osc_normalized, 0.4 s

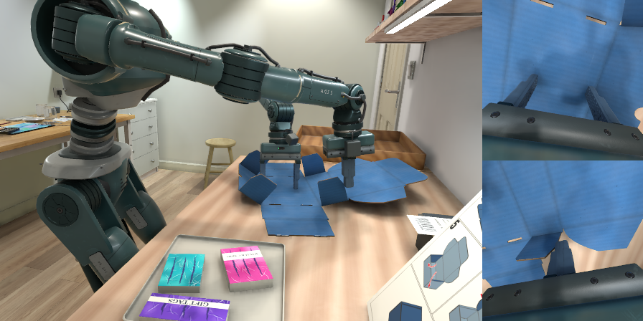R 621 -125 74, 13 0 -99, 99 -2 13, 0. L 468 2 17, 0 -22 -98, -100 -1 0, 83. Base. Camera 333 -884 345, 3 96 -28, 100 -2 2

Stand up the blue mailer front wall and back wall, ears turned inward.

[-0.309, 0.035, 0.109, -0.018, -0.283, 0.006, 1.00, 0.000, 0.000, 0.000, 0.000, 0.000, 0.000, -0.52, 0.000, 0.000, 0.000]
